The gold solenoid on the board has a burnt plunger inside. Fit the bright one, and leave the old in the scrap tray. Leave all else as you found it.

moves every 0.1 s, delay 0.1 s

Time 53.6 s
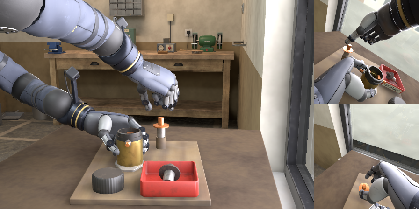C511 R501540462503587550600500495021t515522624i515571626m507544574r490540566l479539559e455485362 L486557437542544421412500453044t516487624i524428626m507427626r490457556l478458551e399540530

R501509500t500505500i500496500
R501510501t500504500i500496500
R501510501t500504500
R501508500t500504500i500496500
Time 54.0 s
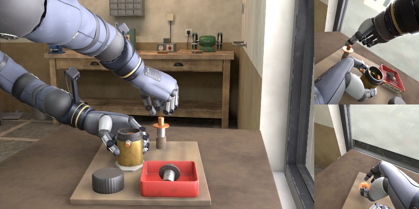C511 R502543462502587550600500495011t515529624i516564625m507544574r490540566l479539559e455487363 L486557437542544421412500453044t515487624i524428626m507427626r490457556l478458551e399539530

R500507499t499505500i500496500
R499505499t499505500i500496500
Rt499505500i500496500
R500500500t500501500i500499500
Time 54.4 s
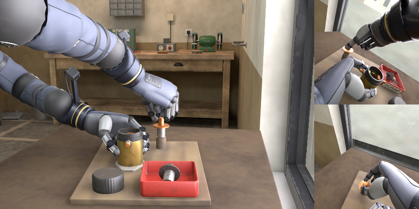C511 R502547462502587550600500495004t515533625i516560625m507544574r490540566l479539559e455489363 L486557437542544421412500453044t515487624i524428626m507427626r490457556l478458551e399539530

Rt501505498i501495498m500500499r500500499l500500499
Rt501508497i501492497m500500497r500500497l501500497
Rt501509497
Rt501509498i501492498m500500497r500500497
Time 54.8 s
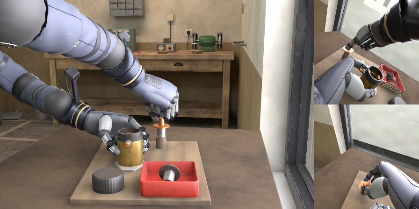C511 R502547462502587550600500495002t515534624i516559625m507544572r490540564l479539558e455489363 L486557437542544421412500453044t515487624i524428626m507427626r490457556l478458551e399539530

R499494500m500500497r500500497l500500498
R499488500m500500497l500500498
R500478500t501509497i502491497m500500497r500500497l500500498e500486498 Lt504466491
R500470500m500500497r500500497l501501498e499481498
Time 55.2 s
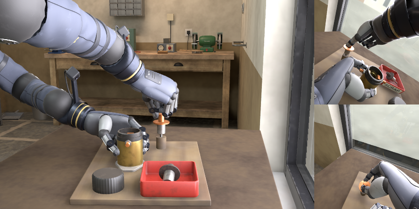C511 R502543462503587550600500495002t515535625i516559625m507544569r491540561l479539555e455488363 L486557437542544421412500453044t515487624i524428626m507427626r490457556l478458551e399539530

R498459498m500500497l500501498e498476494
R495454493i501491497m500500497r499501497l500501498e496474490
R488458482e492477478
R481470469m500500497l500501498e487484465
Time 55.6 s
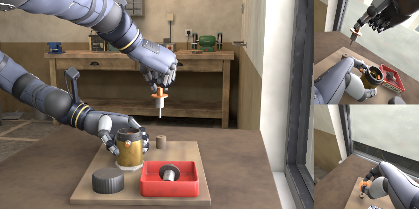C511 R501526460503587550600500495002t515535624i516558625m507544565r490541558l479540553e454478360 L486557437542544421412500453044t515487624i524428626m507427626r490457556l478458551e399540530

R476485460e483493458
R474498457m500501498r500501499l500501499e480499456
R475508460
R478514465
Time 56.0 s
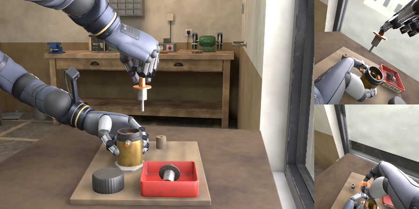C511 R491521443503587550600500495002t515535624i516558625m507545563r490541556l478542551e447474344 L486557437542544421412500453044t515487624i524428626m507427626r490457556l478458551e399540530

R486520478r500502499
R493521490
R498513498
hold
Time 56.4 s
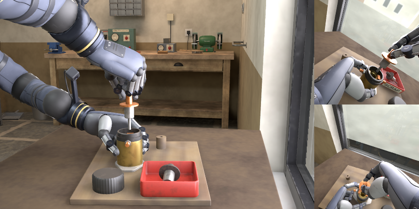C511 R485529435503587550600500495002t515535624i516558625m507545562r490543556l478542551e442479334 L486557437542544421412500453044t515487624i524428626m507427626r490457556l478458551e399539530

R500500501
hold
R500501500
R500509500
R499519500
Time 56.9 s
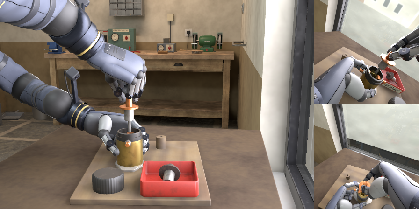C511 R486529435503587550600500495002t515535624i516558625m507545562r490543556l478542551e442480334 L486557437542544421412500453044t515487624i524428626m507427626r490457556l478458551e399540530

R499522501e502509502
R500519501e502507502
R500511500e501505501
Re499502498
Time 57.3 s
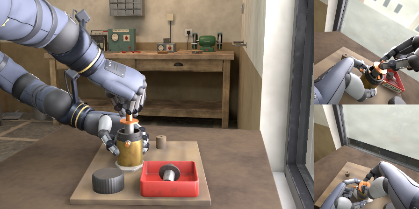C511 R485538435502587550600500495002t515535624i516558625m507545562r490543556l478542551e442483334 L486557437542544421412500453044t515487624i524428626m507427626r490457556l478458551e399540530

hold
hold
hold
hold
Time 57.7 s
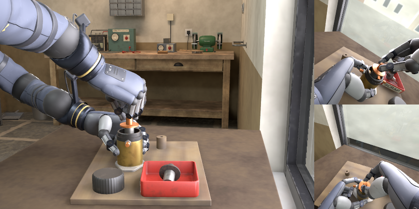C511 R485539435502587550600500495002t515535624i516558625m507545562r490543556l478542551e442484334 L486557437542544421412500453044t515487624i524428626m507427626r490457556l478458551e399540530

hold
R499500500
R499501501
R499502501
R500503500
R500504500
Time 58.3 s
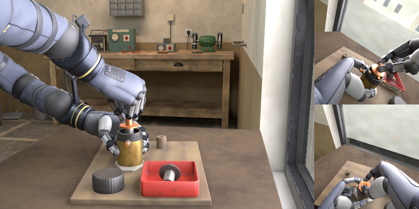C511 R485539435502587550600500495002t515535624i516558625m507545562r490543556l478542551e442484335 L486557437542544421412500453044t516487624i524428626m507427626r490457556l478458551e399540530

R500505500
R500505500
R500504500
R499504500
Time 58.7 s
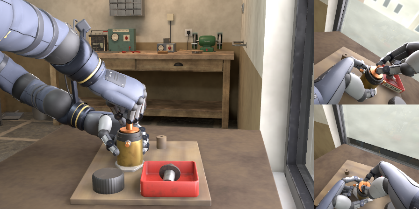C511 R485542435502587550600500495002t515535624i516558625m507545562r490543556l478542551e443486335 L486557437542544421412500453044t516487624i524428626m507427626r490457556l478458551e399540530

R499505500t502509497
R499505500
R500503500
hold
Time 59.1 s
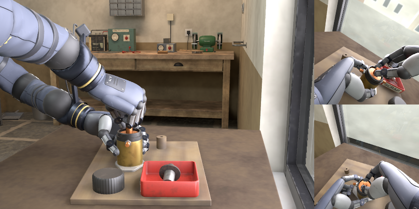C511 R485544435502587550600500495002t515535624i516558625m507545562r490543556l478542551e443487335 L486557437542544421412500453044t516487624i524428626m507427626r490457556l478458551e399540530

hold
hold
Rt501505499i500496499
R500498500t500500501i500499500
R500496500t500498500i500501500
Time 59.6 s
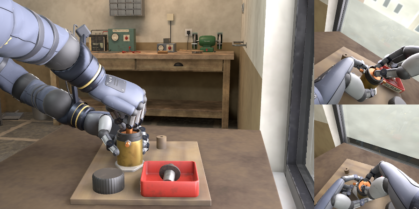C511 R485544435502587550600500495003t515534624i516559625m507545562r490543556l478542551e443487335 L486557437542544421412500453044t516487624i524428626m507427626r490457556l478458551e399540530

R499492500t500497500i500503500
R499484498500496499500t500497499i500504499 Lt505465491i498515496m498518494
R498479495499491497500t500496500i499505500m500500502r500499501l500499501e492484489
R497482491497483495500r500499502l500500503
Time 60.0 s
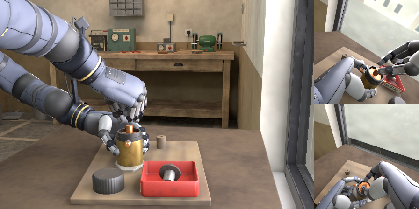C511 R485539435502587550600499499008t515531624i516562625m507545562r490543556l478542551e442485334 L486557437542544421412500453044t516487624i524428626m506427626r490457556l478458551e399540530

R497489487496476494500i499503500m500498507r500498506l500499504
R497496485496473494500t500499500i500501500m499499508r500499504l501497504
R496499485496472493500r500497504l501498505 L500500500m500516494
R496501486496473493500r500499505l500500503e488485489
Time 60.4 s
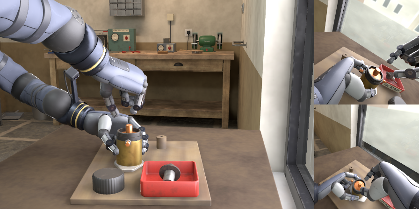C511 R483535429493590544594491534011t515529624i515565625m506544570r490541561l478539555e436480326 L486557437542544421412500453044t517487624i524428625m505428626r490457556l478458551e399539530

R497501487496476494500m500500502l500501503e492484494
R498501488496477494500m500500502l500500502e494492495
R497502489496477494500m500500502r500500502e496509495 Lt502465491m500516495
R496502489496476494500m500500502r500500501e496523493
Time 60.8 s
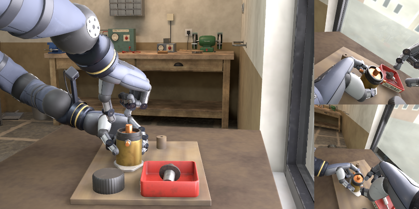C511 R482536423488593535574486565011t515529624i515565625m506544573r490540565l478540559e432475323 L485557437542544421412500453044t517487624i524428625m505428626r490457556l478458551e399540530

R495502487496474493500e497523495 L501500500500500500500
R495502486496472492500e498514497
R495503486496471492500e503509503
R495504487495471493500
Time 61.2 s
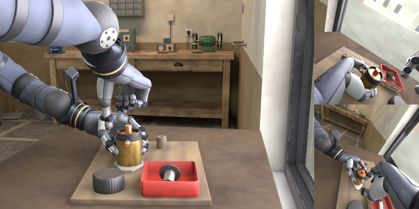C511 R480536417486596524542484589011t515529624i515565625m506544574r490540566l478539559e431483321 L485557437542544421412500453044t516487624i524429625m505428626r490457556l478458551e399540530

R495506488495471493500
R496508489495471492500
R496511490495471492500
R497514492495471493500
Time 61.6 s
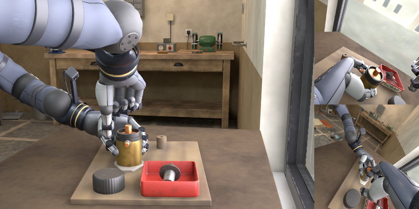C511 R478540411490599511499489599011t515529624i515565625m506544574r490540566l478539559e433486323 L485557437542544421412500453044t516487624i524429625m505428626r490457556l478458551e399540530

R498518495496472493500e513505515
R498521497496473493500e513502515
R499520498496478494500
R500517500497483496500
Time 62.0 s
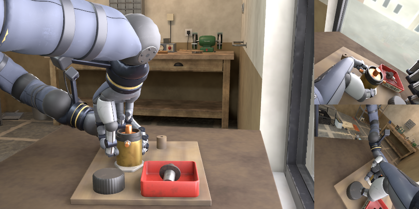C511 R477548408497600503459497591011t515529624i515565625m506544574r490540566l478539559e438488329 L485557437542544421412500453044t515487624i524429625m505428626r490457556l478458551e399540530

R500510501498491498500
R499504500499497499500
Lt502465491
hold
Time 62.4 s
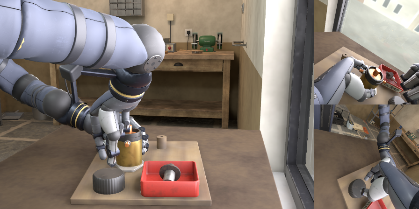C511 R477551408500600500448500586011t515529624i515565625m506544574r490540566l478539559e441489333 L486557437542544421412500453044t515487624i524429625m505428626r490457556l478458551e400540530

hold
Rt500495501i500506501m500500504
Rt499483502i500519502m499505522
Rt500471501i505532501m498528544 L500500501
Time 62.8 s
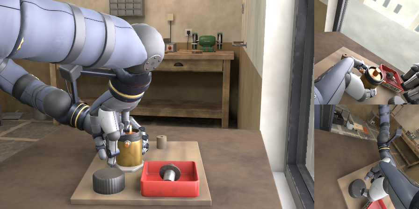C511 R477551408500600500448500586014t515526625i515568626m506543576r490540566l478539559e441489332 L486557437542544421412500453044t515487624i524429625m505428626r490457556l478458551e400540530

Rt500467499i504530499m499551546
Rt501474497i506520498m501557529
Rt500485497i505511497m502533509
Rm502519499
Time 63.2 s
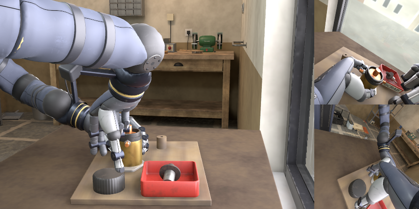C511 R477551408500600500449500586092t515492624i521601626m505595626r490540566l478539559e441489332 L486557437542544421412500453044t515487624i524429625m505428626r490457556l478458551e400540530

Rm501507499
R501501500t500504501i501498500m500497499
R501507498t500511501i501490500m500488500
R501514496t500512501m500488500
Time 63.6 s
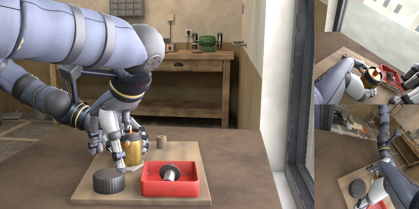C511 R477552408500600500449500586096t515490624i523600626m506602625r490540566l478539559e441489333 L485557437542544421412500453044t515487624i524429625m505428626r490457556l478458551e400540530

R501518495t500513500m500487500
R501518497t500511500i500493499m500488500
R500513499t500512500i500490500m500488500
R500506500t500513500i500489500m500488500
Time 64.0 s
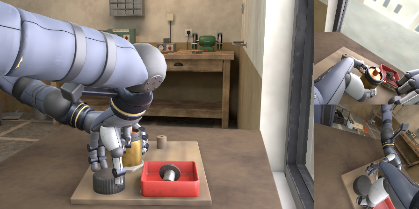C511 R478559406500600500449500586066t515506624i524589626m506585625r490540566l478539559e441492333 L485557437542544421412500453044t515487624i524429625m505428626r490457556l478458551e400540531

Rt500511500i500489500m500495500
Rt500498500i500495500m500499500
Rt500498500i499500500m500499500
Rt500507499i499498499m500495499r500500499l501500499
